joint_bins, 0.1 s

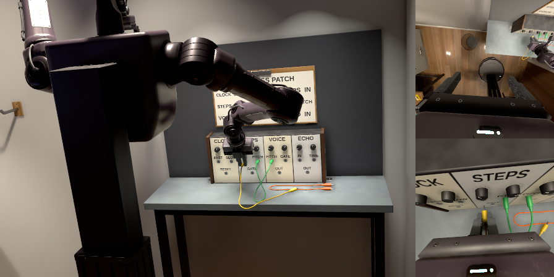R joints 45 43 -66 88 -40 -44 100, 599 -201 104, 54 0 -84, 0 -100 0, 10. L joints 161 16 -140 90 -81 65 137, 463 172 579, 0 0 -100, 0 -100 0, 110. Torso joints 850. Base. Camera -1041 -566 640, 93 28 -24, 26 -96 -10

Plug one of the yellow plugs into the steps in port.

129 127 128 125 128 129 127 1 128 128 128 128 128 128 128 255 128 128 128 128
